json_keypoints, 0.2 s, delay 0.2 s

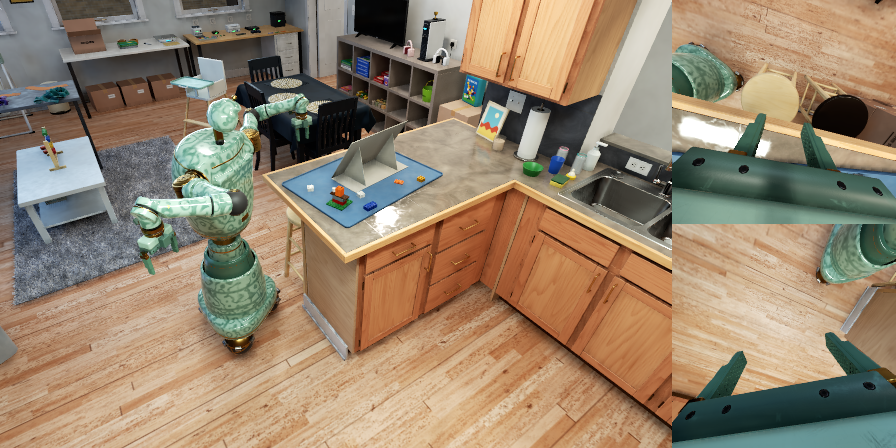R 208 -568 180, 0 0 -100, 0 100 0, 110. L 187 627 118, 1 -1 -100, 55 83 0, 50. Base. Camera 1114 -1305 1098, -28 75 -60, 94 35 0
{"right": {"points": [208.1, -567.9, 300.2, 207.8, -632.8, 180.1, 207.8, -502.8, 180.2]}, "left": {"points": [185.3, 628.7, 238.3, 205.9, 656.2, 118.1, 167.5, 598.1, 118.4]}, "base": [0.0, 0.0, 0.000]}

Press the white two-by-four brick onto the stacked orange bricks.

{"right": {"points": [207.3, -567.3, 300.5, 207.3, -632.3, 180.5, 207.3, -502.3, 180.6]}, "left": {"points": [184.7, 629.2, 238.0, 205.4, 656.6, 117.9, 166.9, 598.6, 118.2]}, "base": [-56.6, 43.5, -0.174]}
